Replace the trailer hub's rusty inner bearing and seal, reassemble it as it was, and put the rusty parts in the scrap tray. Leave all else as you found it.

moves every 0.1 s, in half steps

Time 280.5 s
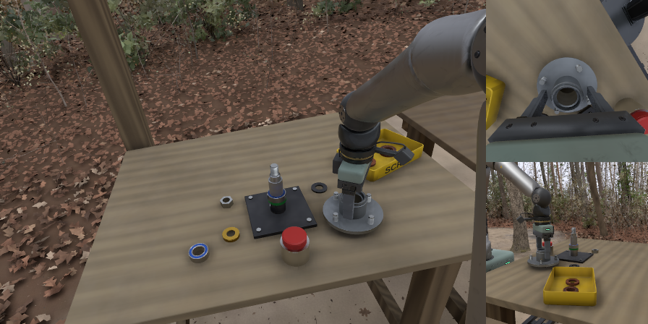C533 R546625384500600500451500413078e553519307

R500522500
R500508500
hold
hold
hold
R500500500500502500460
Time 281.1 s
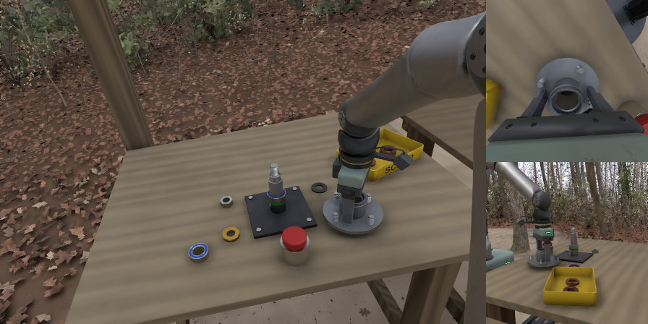C533 R546627384500600500451500413078e553520308

R500500500500502500460
R500500500500500500460
hold
R500490500
R500470500
R493438503
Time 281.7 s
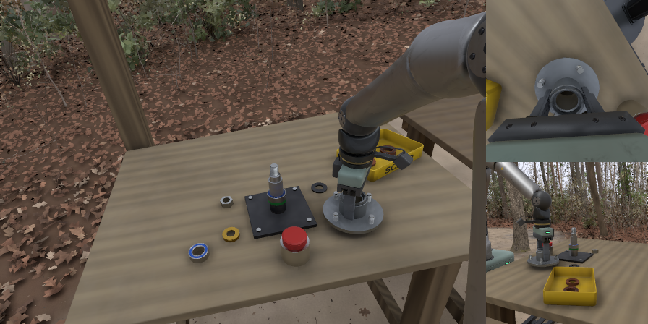C533 R546626384500600499451499413057e553519307

R484406506
R470386509
R457390510
R442406515
R430418519
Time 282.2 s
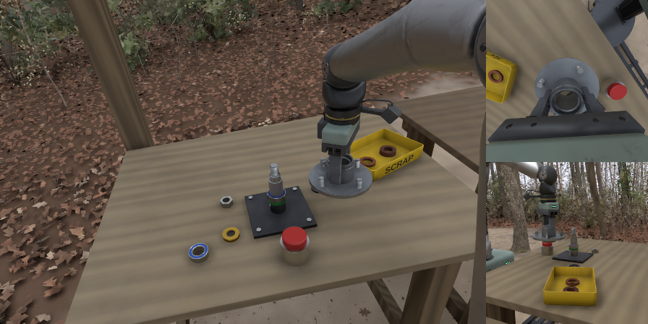C533 R536601387500600500450500413057e549516301

R419428521
R414440522
R408454524
R404466526
R416482522
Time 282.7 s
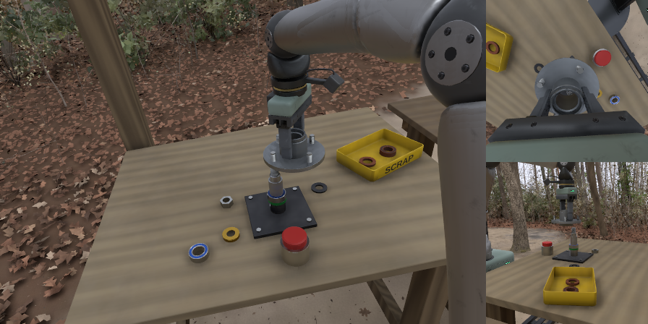C533 R512587393500600500451500413057e542519309

R442500515
R472504506
R492498502
hold
R501490498
hold
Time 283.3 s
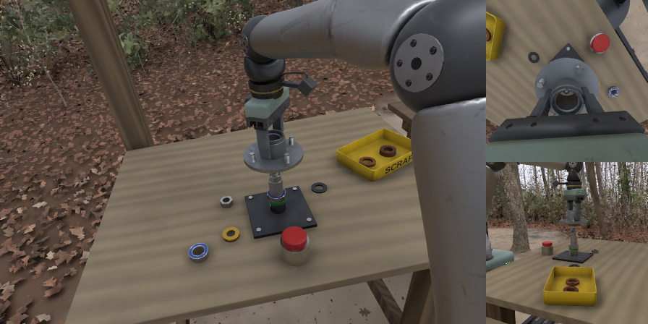C533 R504589396500600500451500413057e540522313

hold
hold
R501492498
hold
hold
R501490498
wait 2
R499494497
R499500497
R499514497
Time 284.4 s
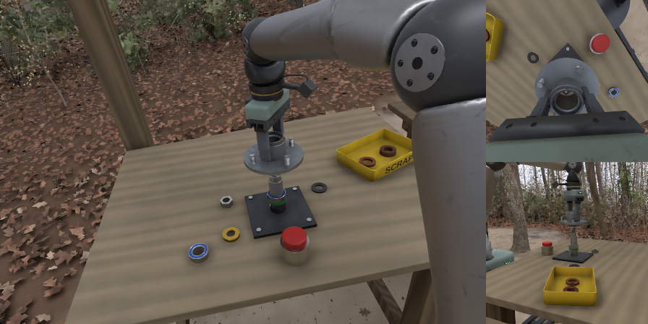C533 R504590395500600500451500413057e540522313

R500530500
R501546498
R501556498e507510514
R501560498e507512519
R500554500
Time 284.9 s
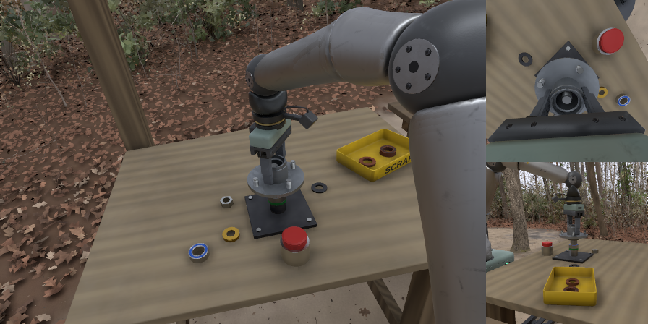C533 R504607395500600500450500413057e541524316

R499540497500496500500
R501526498500490500500
R501516498500480500500
R499514497498472499500
R500510500500466500500
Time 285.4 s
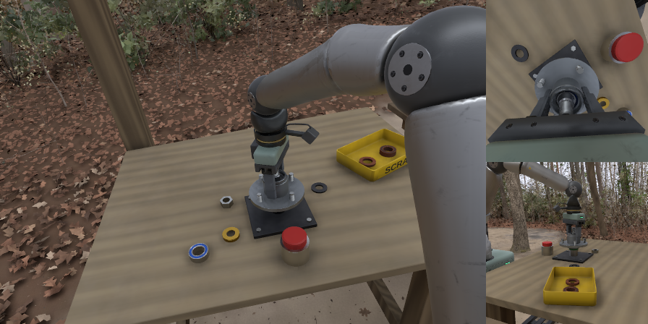C533 R504616395500600500467500406057e541525319

R501510498500466500500
R501512498500470500500
R501514498500474500500
R501514498500484500500
hold
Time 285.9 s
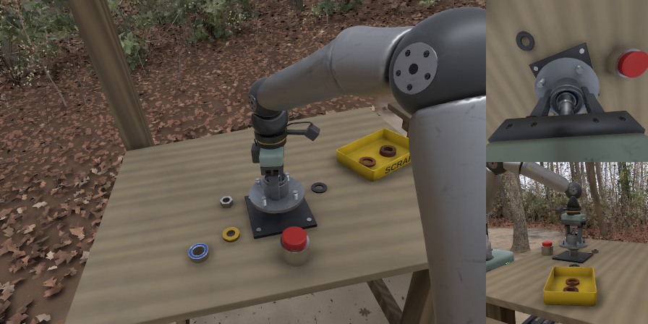C533 R504616395500600500488500401057e543526320

R501506498
R501500498
R501498498
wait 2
R501506498500500500521
hold
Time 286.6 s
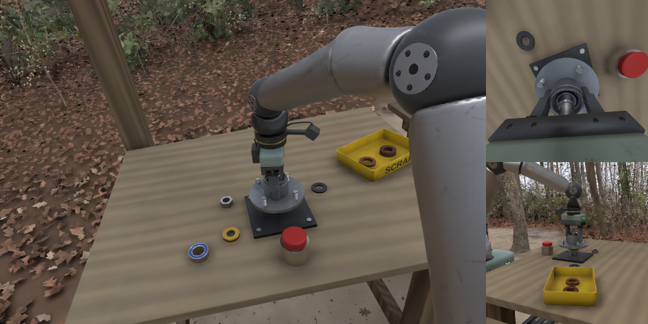C533 R504617395500600500488500401068e543526320

hold
hold
R500488500
R500468500
R498450499
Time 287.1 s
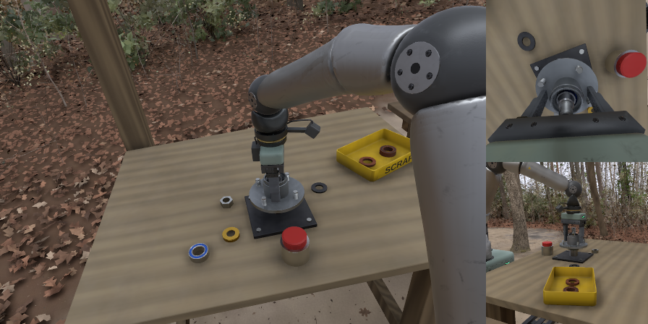C533 R504615395500600500488500401078e543525319

R495440497500498500500
R477446485
R447468468500496500500
R423492454
R414510449500496500500
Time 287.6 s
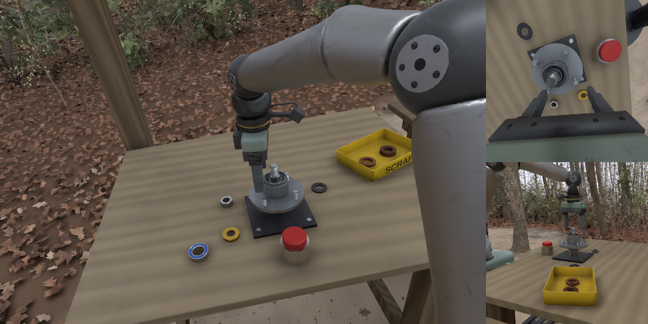C533 R493603389500600500491500400078e539523314

R411522446500496500482
R414530446500496500500
R415538447500496500500
R416546450500496500500
R421556453500496500500
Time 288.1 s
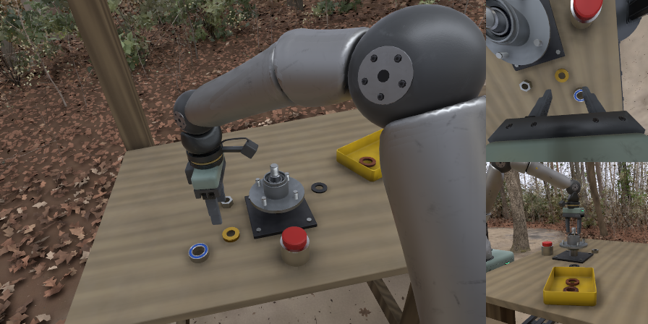C533 R469612374500600500495500400060e530524314

R430566457499496502500
R447566468499496502500
R469556482500496500500
R487536491500496500500
R497516498
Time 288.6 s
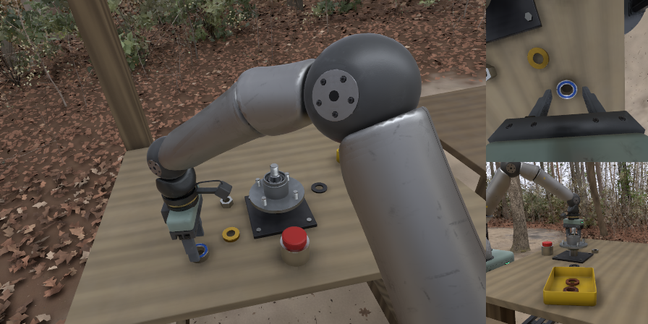C533 R457628366501600500498500400060e522528319

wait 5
R501500503
hold
R500500500
hold
hold
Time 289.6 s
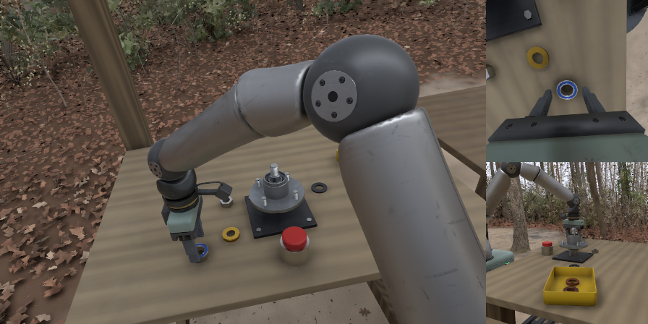C533 R457628367500600500498500400060e522529319

R500508500
R500518500
R500518500
R500514500
hold
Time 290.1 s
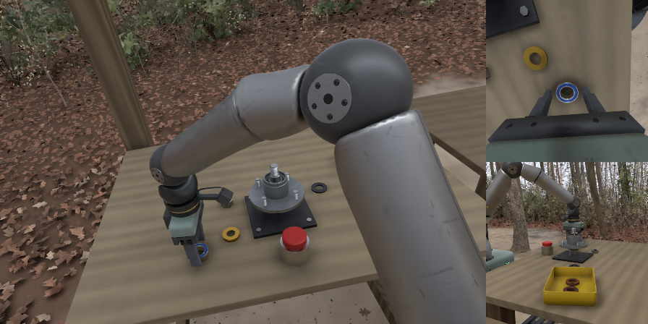C533 R457632367500600500498500400060e521530320

hold
hold
R500500500500500500467
hold
hold
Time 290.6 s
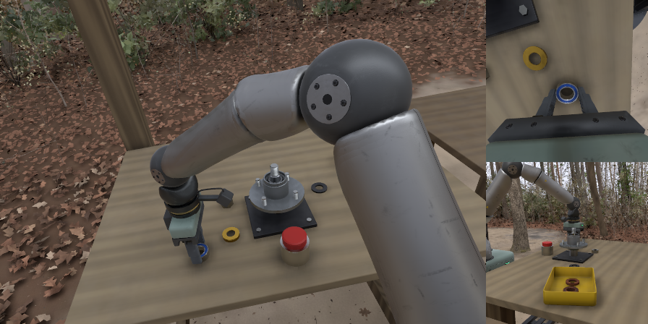C533 R457632367500600500498500400043e521530321

hold
R500490500
R500474500
R508450505500502500500
R522428514500504500500
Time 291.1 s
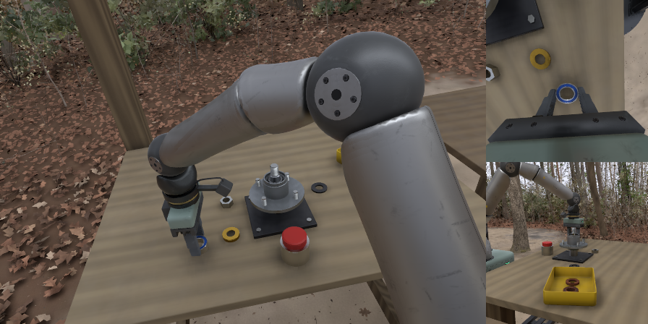C533 R458624368500600500497500400043e523528318

R538418522500504500500
R550424530500504500500
R558432536500504500500
R565438540500504500500
R570446543
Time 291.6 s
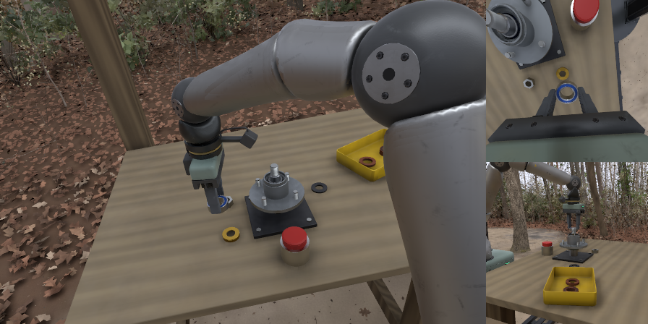C533 R474604377500600500494500400043e531522312

R573452545500504500500
R576458545
R577462546500504500500
R578468549499504497500
R580476550499504497500
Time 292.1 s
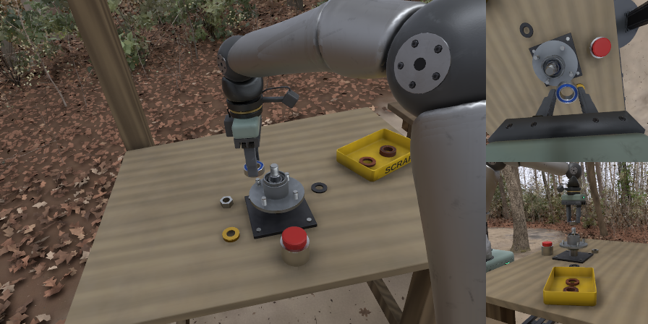C533 R495594390500600500490500400043e539522312

R568488542500504500500
R546500528502504501500
R523506515e513504509
R508504505
hold
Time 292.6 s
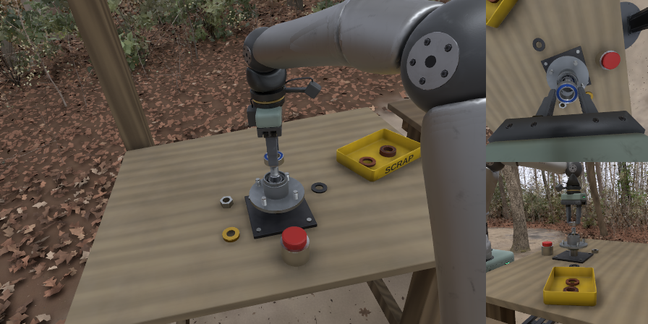C533 R504594395500600500488500401043e543523314

hold
hold
hold
R500502500
R500508500
R500520500
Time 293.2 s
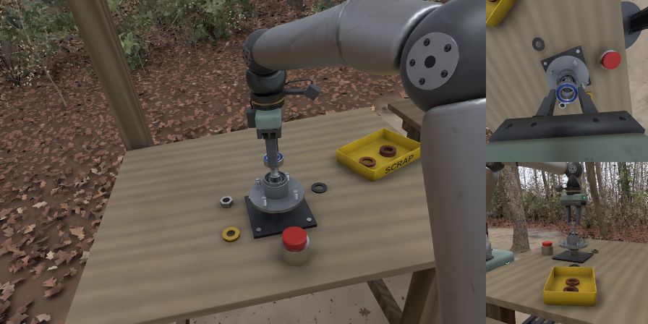C533 R504595395500600500488500401043e543523314

R500530500
R500534500
R500534500
R500532500
R500526500
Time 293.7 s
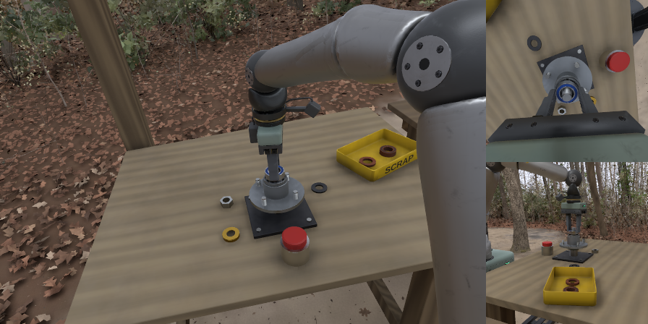C533 R504603395500600500488500401043e543524316

R500520500
R500520500
hold
hold
R500504500
R500502500
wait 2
R500502500500500500517
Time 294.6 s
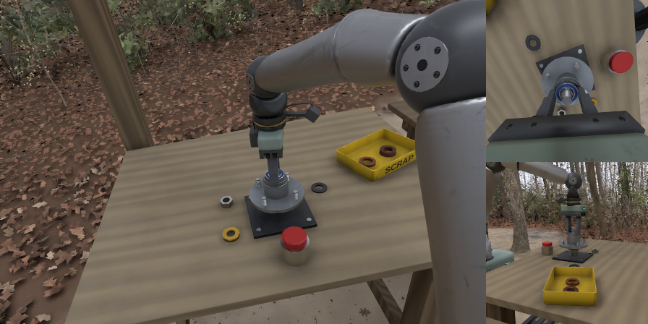C533 R504606395500600500488500401043e543524317

hold
hold
hold
R500490500500498500500
R500470500500494500500
